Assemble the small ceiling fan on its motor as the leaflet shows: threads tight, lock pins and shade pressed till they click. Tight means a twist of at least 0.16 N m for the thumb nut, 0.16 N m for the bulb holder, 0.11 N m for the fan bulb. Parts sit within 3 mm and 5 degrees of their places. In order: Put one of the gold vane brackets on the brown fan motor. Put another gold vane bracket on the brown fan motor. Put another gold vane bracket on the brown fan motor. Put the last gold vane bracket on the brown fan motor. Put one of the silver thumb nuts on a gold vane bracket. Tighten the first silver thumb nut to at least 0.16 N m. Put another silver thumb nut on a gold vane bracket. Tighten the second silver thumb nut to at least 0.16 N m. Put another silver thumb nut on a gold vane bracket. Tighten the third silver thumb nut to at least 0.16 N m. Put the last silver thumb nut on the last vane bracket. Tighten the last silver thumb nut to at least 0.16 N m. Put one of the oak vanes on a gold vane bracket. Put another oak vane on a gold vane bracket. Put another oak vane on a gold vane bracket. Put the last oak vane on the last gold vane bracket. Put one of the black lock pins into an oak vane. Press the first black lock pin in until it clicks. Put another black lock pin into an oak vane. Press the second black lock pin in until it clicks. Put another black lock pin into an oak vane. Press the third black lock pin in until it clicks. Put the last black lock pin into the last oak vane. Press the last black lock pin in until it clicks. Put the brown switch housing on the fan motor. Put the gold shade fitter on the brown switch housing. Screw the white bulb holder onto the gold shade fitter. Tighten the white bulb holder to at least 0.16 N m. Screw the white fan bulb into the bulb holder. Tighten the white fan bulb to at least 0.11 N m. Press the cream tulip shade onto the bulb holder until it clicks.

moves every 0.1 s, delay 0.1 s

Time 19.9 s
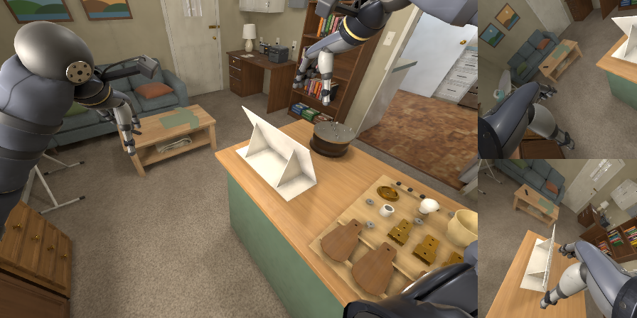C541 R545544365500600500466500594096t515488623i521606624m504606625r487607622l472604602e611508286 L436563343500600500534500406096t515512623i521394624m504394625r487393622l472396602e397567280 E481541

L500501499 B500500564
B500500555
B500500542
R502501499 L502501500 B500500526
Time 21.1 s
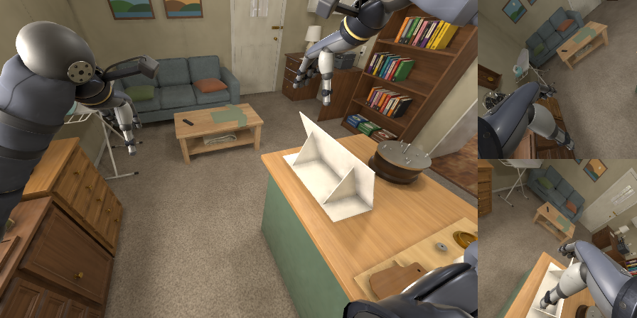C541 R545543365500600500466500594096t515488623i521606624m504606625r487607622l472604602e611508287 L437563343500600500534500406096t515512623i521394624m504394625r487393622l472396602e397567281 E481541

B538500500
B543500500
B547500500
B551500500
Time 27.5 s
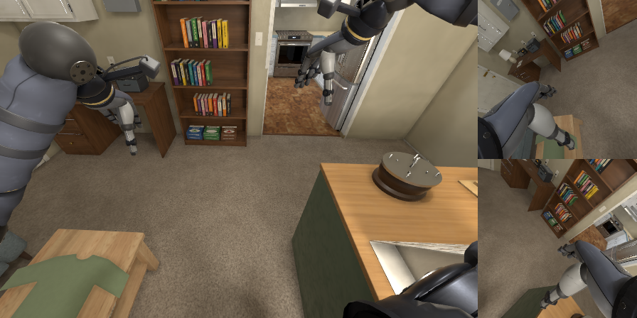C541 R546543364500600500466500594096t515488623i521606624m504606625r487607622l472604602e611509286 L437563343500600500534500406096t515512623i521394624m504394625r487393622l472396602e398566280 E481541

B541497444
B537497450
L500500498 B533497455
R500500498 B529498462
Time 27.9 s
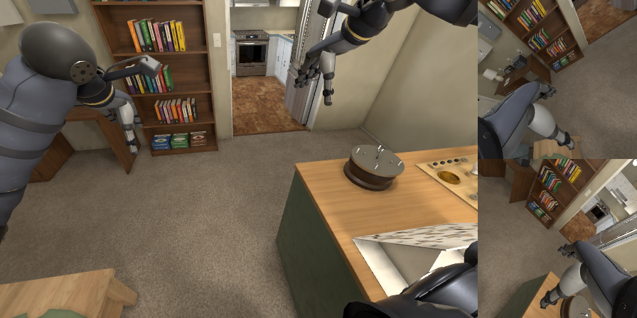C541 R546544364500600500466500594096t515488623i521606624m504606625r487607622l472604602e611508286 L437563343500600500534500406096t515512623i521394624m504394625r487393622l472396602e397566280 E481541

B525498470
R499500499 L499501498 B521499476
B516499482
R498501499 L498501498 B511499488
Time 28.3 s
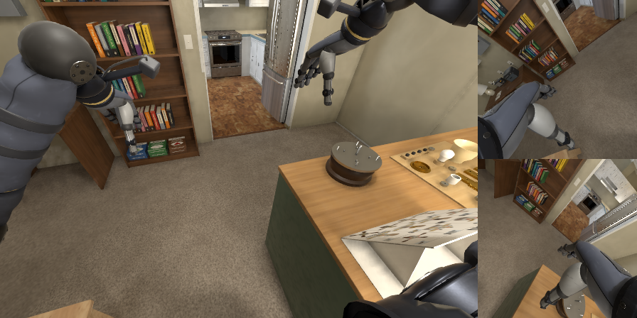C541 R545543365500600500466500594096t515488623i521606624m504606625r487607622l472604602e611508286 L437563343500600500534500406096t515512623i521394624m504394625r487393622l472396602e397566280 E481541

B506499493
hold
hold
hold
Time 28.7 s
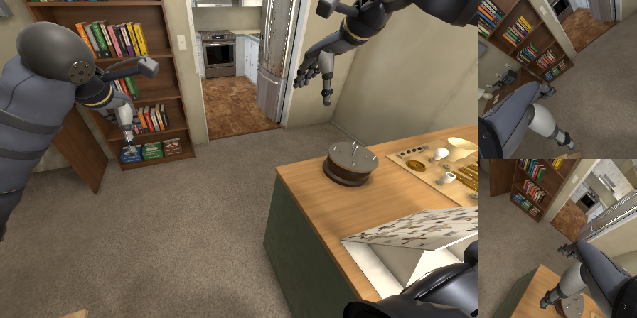C541 R545544365500600500466500594096t515488623i521606624m504606625r487607622l472604602e611508286 L436563343500600500534500406096t515512623i521394624m504394625r487393622l472396602e397567280 E481541

hold
L500501501
hold
hold
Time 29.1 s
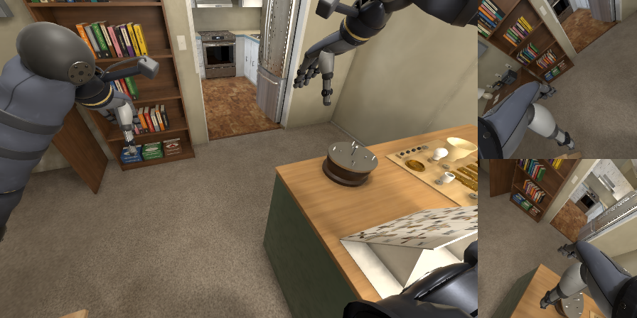C541 R545543365500600500466500594096t515488623i521606624m504606625r487607622l472604602e611508286 L436563343500600500534500406096t515512623i521394624m504394625r487393622l472396602e397567280 E481541

hold
hold
hold
B501500500
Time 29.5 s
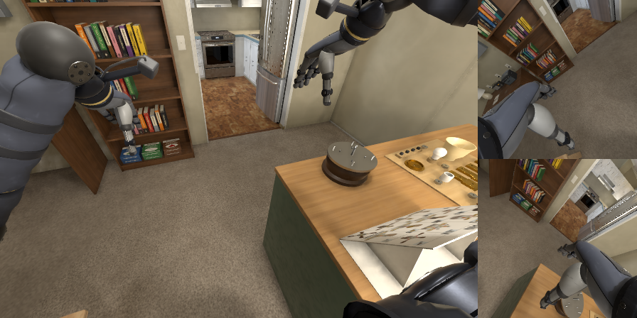C541 R545543365500600500466500594096t515488623i521606624m504606625r487607622l472604602e611508286 L436563343500600500534500406096t515512623i521394624m504394625r487393622l472396602e397567281 E481541

B504500500
B510500500
B516500501
B522500504
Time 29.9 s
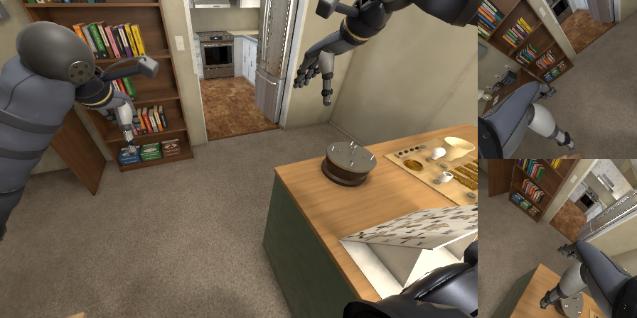C541 R545543365500600500466500594096t515488623i521606624m504606625r487607622l472604602e611508287 L436563343500600500534500406096t515512623i521394624m504394625r487393622l472396602e397567281 E481541

B528500505
B533501506
B538501506
B543501505
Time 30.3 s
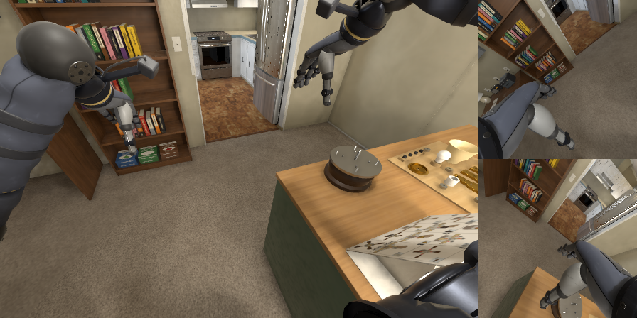C541 R545543365500600500466500594096t515488623i521606624m504606625r487607622l472604602e611508287 L436563343500600500534500406096t515512623i521394624m504394625r487393622l472396602e397567281 E481541

B548501503
B552501502
B556501501
B560501500
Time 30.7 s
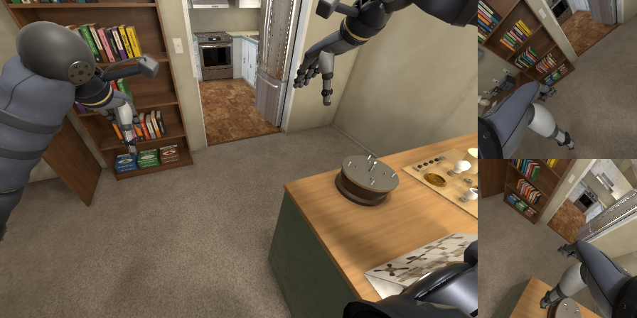C541 R545543365500600500466500594096t515488623i521606624m504606625r487607622l472604602e611508287 L436563343500600500534500406096t515512623i521394624m504394625r487393622l472396602e397567281 E481541

B564501499
B566501497
B568501496
B570501496
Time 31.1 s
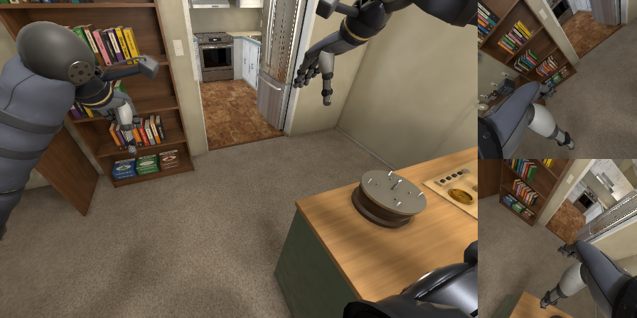C541 R545543365500600500466500594096t515488623i521606624m504606625r487607622l472604602e611508287 L436563343500600500534500406096t515512623i521394624m504394625r487393622l472396602e397567281 E481541

B571501495
B572501494
B572501493
B572500493
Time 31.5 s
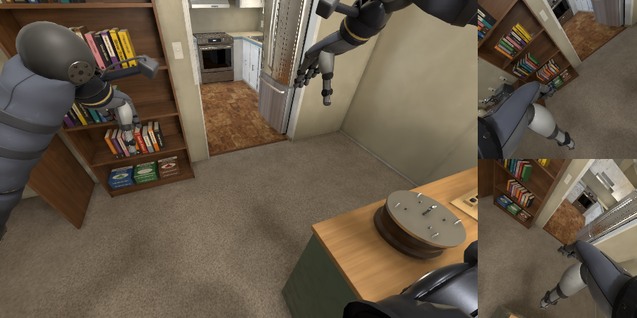C541 R545543365500600500466500594096t515488623i521606624m504606625r487607622l472604602e611508286 L436563343500600500534500406096t515512623i521394624m504394625r487393622l472396602e397567281 E481541

B571500493
B570500495
B568501496
B566500496
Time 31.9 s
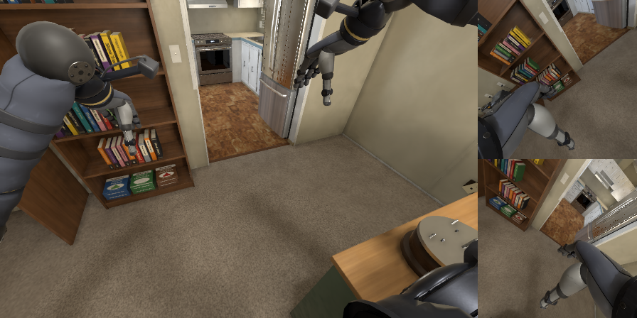C541 R545544365500600500466500594096t515488623i521606624m504606625r487607622l472604602e611508286 L436563343500600500534500406096t515512623i521394624m504394625r487393622l472396602e397567280 E481541

B564500495
B561500495
B557500497
B553500496
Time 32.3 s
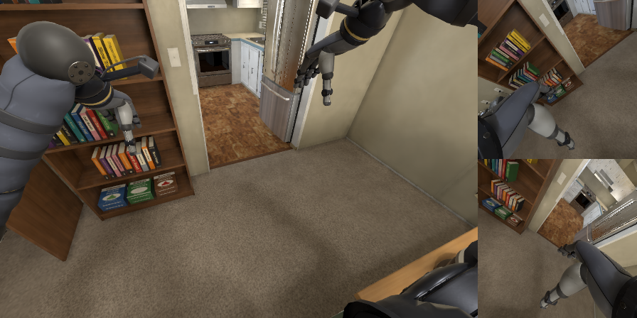C541 R545544365500600500466500594096t515488623i521606624m504606625r487607622l472604602e611508286 L437563343500600500534500406096t515512623i521394624m504394625r487393622l472396602e397567280 E481541

B549500497
B544500497
B539500497
B534500498
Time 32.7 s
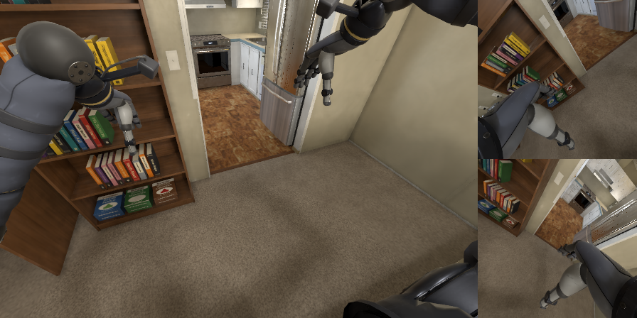C541 R545544365500600500466500594096t515488623i521606624m504606625r487607622l472604602e611508286 L437563343500600500534500406096t515512623i521394624m504394625r487393622l472396602e397567280 E481541

B529500498
B523500499
B518500499
B512500500
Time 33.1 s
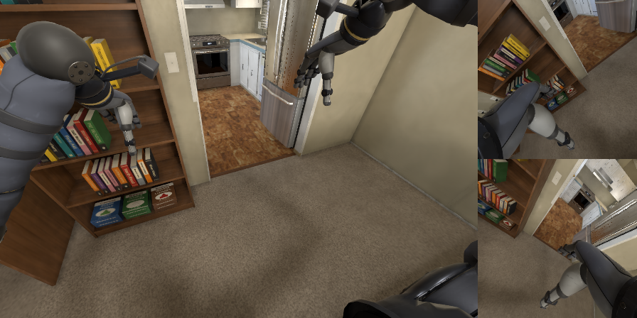C541 R545544365500600500466500594096t515488623i521606624m504606625r487607622l472604602e611508286 L437563343500600500534500406096t515512623i521394624m504394625r487393622l472396602e397567280 E481541

hold
B502500499
B505500494
B510500487
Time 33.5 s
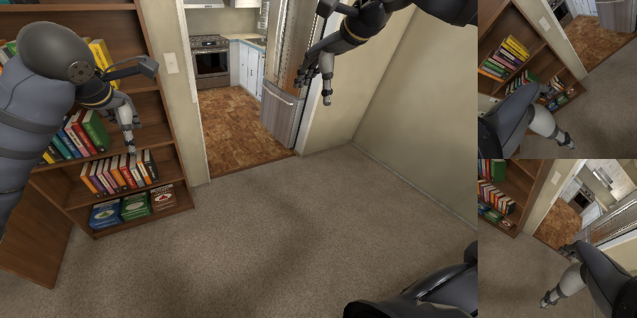C541 R545544365500600500466500594096t515488623i521606624m504606625r487607622l472604602e611508286 L436563343500600500534500406096t515512623i521394624m504394625r487393622l472396602e397567280 E481541

B514500480
B519500473
B524500466
R502501500 L501501501 B528499460
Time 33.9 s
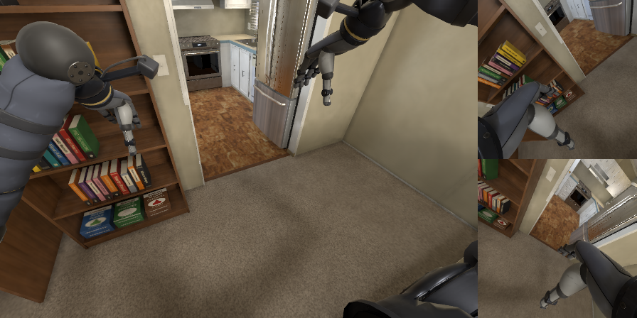C541 R545543365500600500466500594096t515488623i521606624m504606625r487607622l472604602e611508287 L436563343500600500534500406096t515512623i521394624m504394625r487393622l472396602e397567281 E481541

B532499453
L502501501 B536499449
B540498444
B544498438
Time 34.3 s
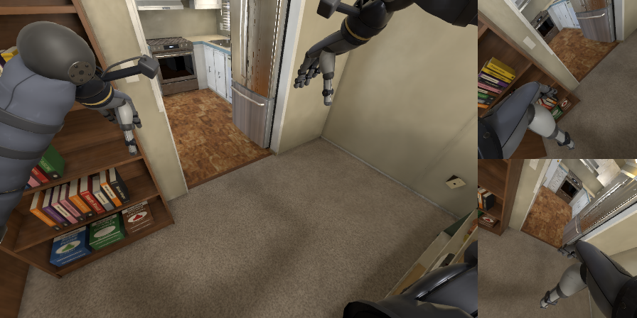C541 R545543365500600500466500594096t515488623i521606624m504606625r487607622l472604602e611508287 L437563343500600500534500406096t515512623i521394624m504394625r487393622l472396602e397567281 E481541

B547497434
R501502501 B550497430
L502501500 B553496426
B555496423
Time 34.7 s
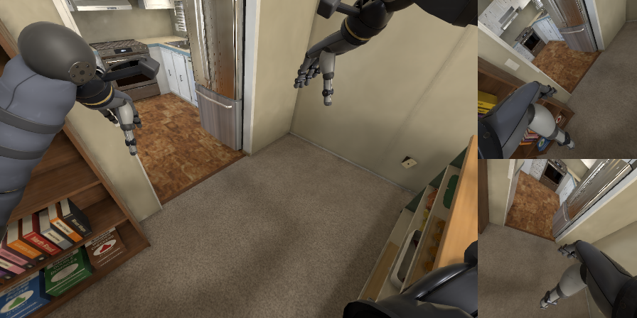C541 R545543365500600500466500594096t515488623i521606624m504606625r487607622l472604602e612508286 L437563343500600500534500406096t515512623i521394624m504394625r487393622l472396602e398567281 E481541

B557496421
L501501501 B558495420
R501501500 B560495417
B561495417
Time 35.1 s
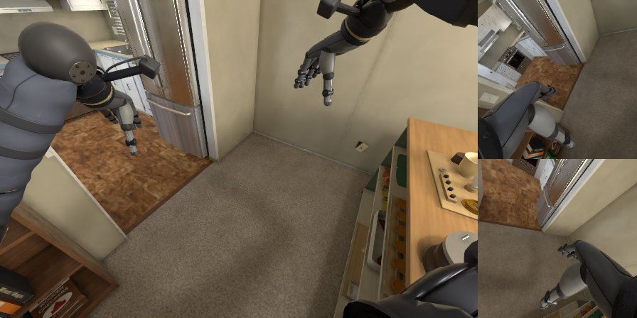C541 R545543365500600500466500594096t515488623i521606624m504606625r487607622l472604602e612509286 L437563343500600500534500406096t515512623i521394624m504394625r487393622l472396602e398567281 E481541

B561495417
B561495415
B562495416
B562495417
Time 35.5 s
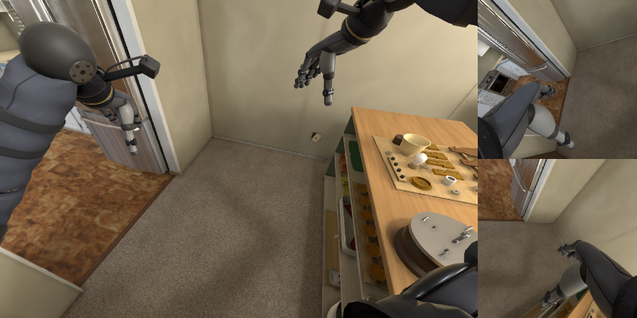C541 R546543364500600500466500594096t515488623i521606624m504606625r487607622l472604602e612509286 L437563343500600500534500406096t515512623i521394624m504394625r487393622l472396602e398566281 E481541

B560495418
B558495420
R502501499 B557495422
B556495425
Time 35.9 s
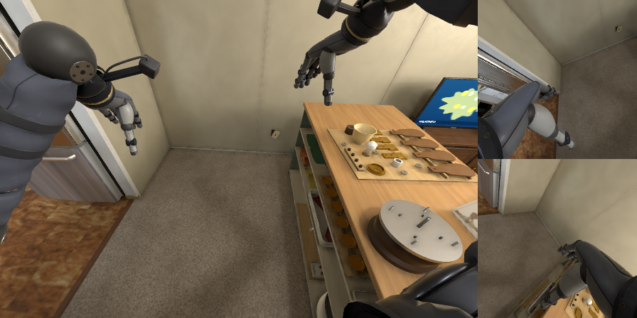C541 R546543364500600500466500594096t515488623i521606624m504606625r487607622l472604602e612509286 L437563343500600500534500406096t515512623i521394624m504394625r487393622l472396602e398566280 E481541

B553496429
B550496433
B548496436
B545496440
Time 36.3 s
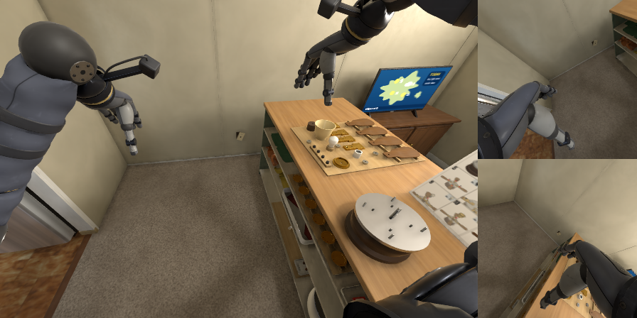C541 R546544364500600500466500594096t515488623i521606624m504606625r487607622l472604602e612509286 L437563343500600500534500406096t515512623i521394624m504394625r487393622l472396602e398566280 E481541

B541497446
B537497452
L500500498 B533498457
R499500498 B529498462
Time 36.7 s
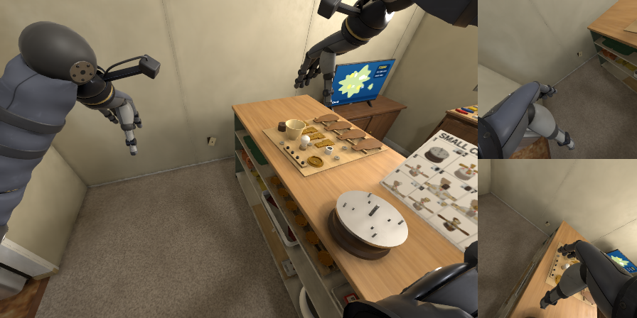C541 R546544364500600500466500594096t515488623i521606624m504606625r487607622l472604602e611509286 L437563343500600500534500406096t515512623i521394624m504394625r487393622l472396602e397566280 E481541

B525498468
L500500498 B520498475
R500501499 L499501498 B515499483
R498500499 B511499488
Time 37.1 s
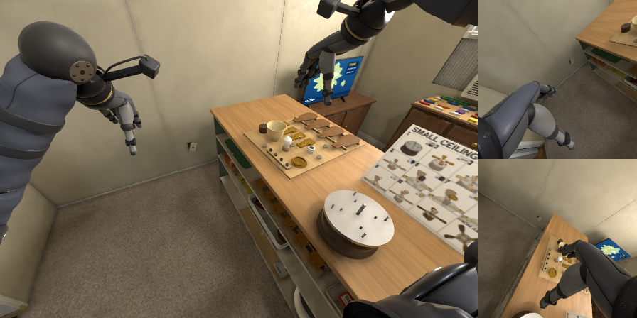C541 R545544364500600500466500594096t515488623i521606624m504606625r487607622l472604602e611508286 L437563343500600500534500406096t515512623i521394624m504394625r487393622l472396602e397566280 E481541

B507499492
R499500498 L499500498
hold
hold
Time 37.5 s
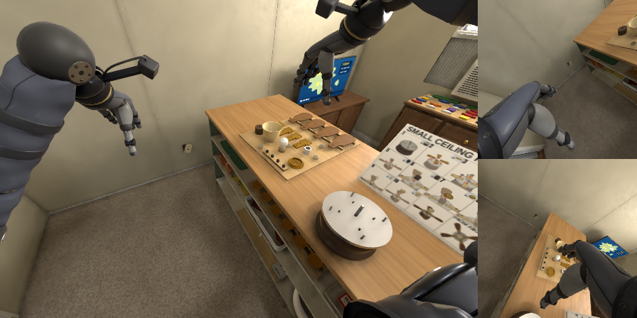C541 R545544365500600500466500594096t515488623i521606624m504606625r487607622l472604602e611508286 L437563343500600500534500406096t515512623i521394624m504394625r487393622l472396602e397567280 E481541

hold
hold
hold
hold
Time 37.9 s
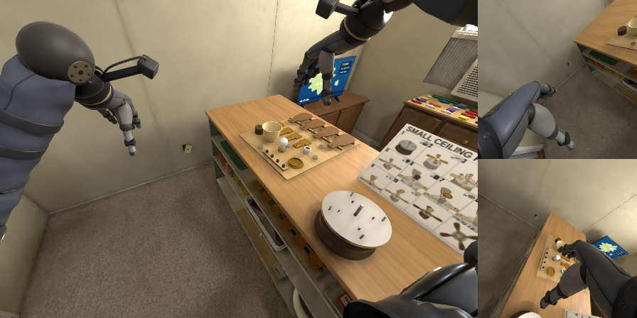C541 R545543365500600500466500594096t515488623i521606624m504606625r487607622l472604602e611508287 L436563343500600500534500406096t515512623i521394624m504394625r487393622l472396602e397567281 E481541

hold
hold
B501500500
B504500500
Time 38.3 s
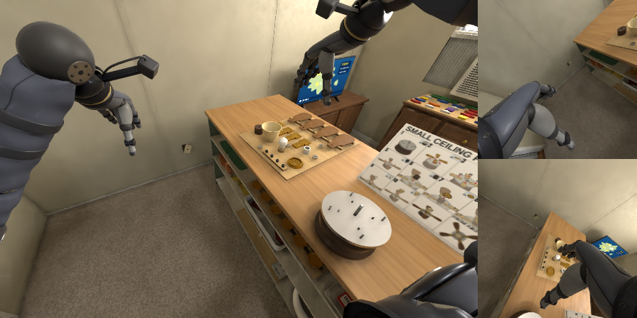C541 R545543365500600500466500594096t515488623i521606624m504606625r487607622l472604602e611508286 L436563343500600500534500406096t515512623i521394624m504394625r487393622l472396602e397567280 E481541

B510500500
B517500502
B524500505
B530500507
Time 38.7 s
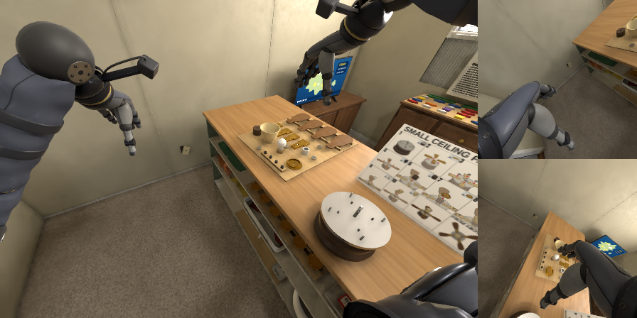C541 R545543365500600500466500594096t515488623i521606624m504606625r487607622l472604602e610508287 L436563343500600500534500406096t515512623i521394624m504394625r487393622l472396602e397567281 E481541

B535501507
B541501507
B546501506
B551501505
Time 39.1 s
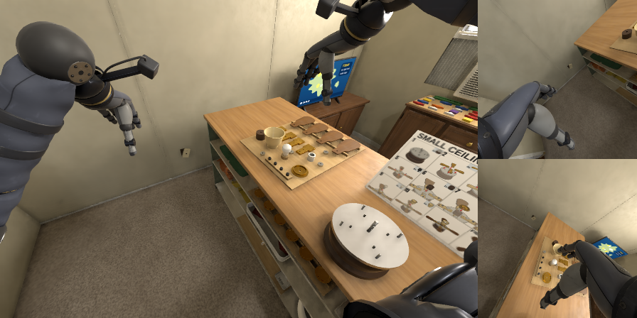C541 R545543365500600500466500594096t515488623i521606624m504606625r487607622l472604602e611508287 L436563343500600500534500406096t515512623i521394624m504394625r487393622l472396602e397567281 E481541

B556502504
B560502503
B563502501
B566502499
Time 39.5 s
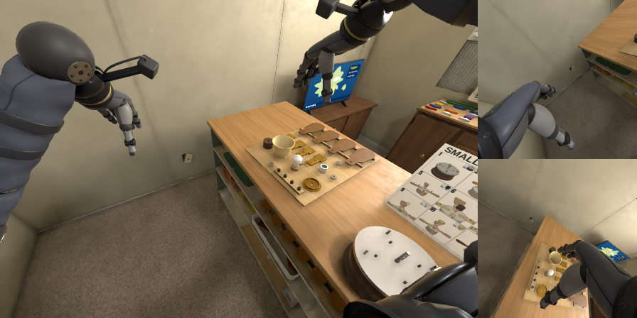C541 R545543365500600500466500594096t515488623i521606624m504606625r487607622l472604602e611508287 L436563343500600500534500406096t515512623i521394624m504394625r487393622l472396602e397567281 E481541

B568501498
B569501496
B571501496
B572501496
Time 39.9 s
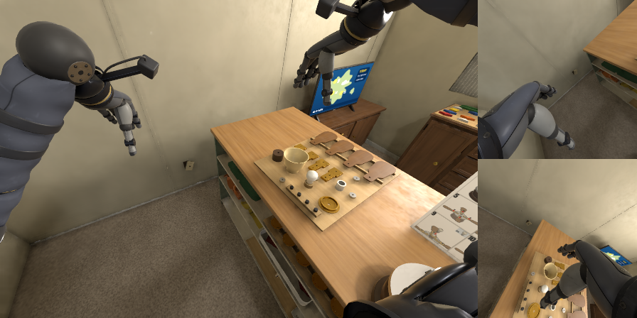C541 R545543365500600500466500594096t515488623i521606624m504606625r487607622l472604602e611508286 L436563343500600500534500406096t515512623i521394624m504394625r487393622l472396602e397567281 E481541

B572501496
B571501496
B569500496
B567500495
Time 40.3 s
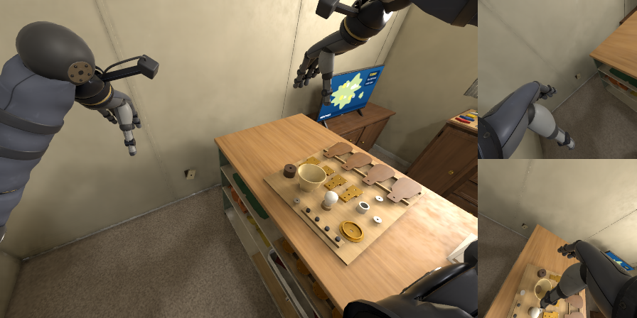C541 R545544365500600500466500594096t515488623i521606624m504606625r487607622l472604602e611508286 L436563343500600500534500406096t515512623i521394624m504394625r487393622l472396602e397567280 E481541

B565500497
B562500498
B558500498
B554500498
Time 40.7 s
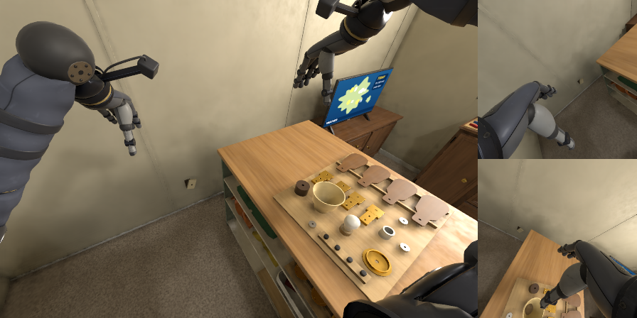C541 R545544365500600500466500594096t515488623i521606624m504606625r487607622l472604602e611508286 L436563343500600500534500406096t515512623i521394624m504394625r487393622l472396602e397567280 E481541

B550500498
B545500499
B540500499
B534500499
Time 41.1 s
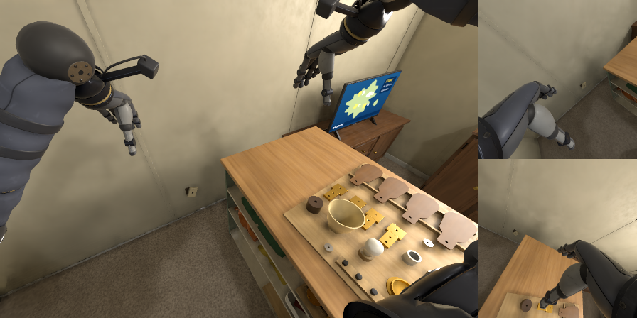C541 R545544365500600500466500594096t515488623i521606624m504606625r487607622l472604602e611508286 L436563343500600500534500406096t515512623i521394624m504394625r487393622l472396602e397567280 E481541

B528500499
B521500500
B515500500
B509500500
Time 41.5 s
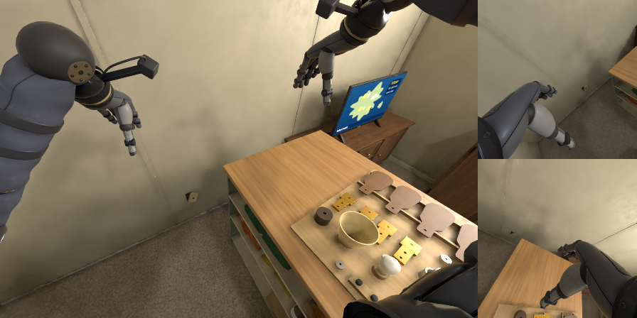C541 R545544365500600500466500594096t515488623i521606624m504606625r487607622l472604602e611508286 L437563343500600500534500406096t515512623i521394624m504394625r487393622l472396602e397567280 E481541

B503500503
B500500514
B499500527
L498501499 B500500531
